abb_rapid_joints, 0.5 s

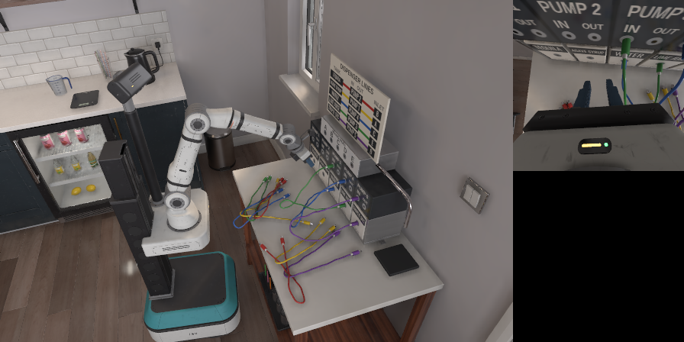R joints 0 16 98 17 37 -30, 669 42 977, 48 17 -86, 33 -94 0, 28. Torso joints 346. Base. Camera 334 -1244 1997, 6 78 -63, 99 -12 -6
MoveAbsJ [-0.4,16.4,98.4,16.5,36.8,-29.7], vmax, fine, tool0;
g_MoveTo 28.4;
Set_torso [346.5];
Set_base [0.0,0.0,0.0];

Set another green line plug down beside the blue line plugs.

MoveAbsJ [-3.9,8.7,119.4,33.0,30.2,-58.8], vmax, fine, tool0;
Set_base [-0.1,0.0,0.0];
